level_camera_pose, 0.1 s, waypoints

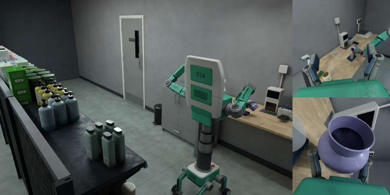R 1234 974 2362, 93 24 26, 33 -87 -36, 84. L 720 549 2571, 99 14 -9, -9 -7 -99, 116. Base. Camera 1109, 0 34 94, 100 1 0
R808743841593524526533413464084 L680637893599514491491493401116 B500500500

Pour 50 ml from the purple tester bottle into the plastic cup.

R808744840595518524524407473074
